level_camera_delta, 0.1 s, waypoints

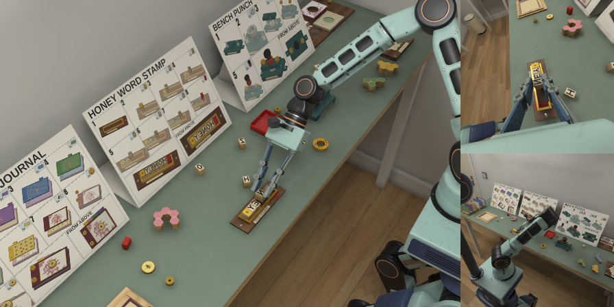R 94 1107 944, -42 69 -59, -81 0 58, 23. Base. Camera 1175, 1 72 69, 100 -1 0

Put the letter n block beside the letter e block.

R499505499500500501490 B500500500
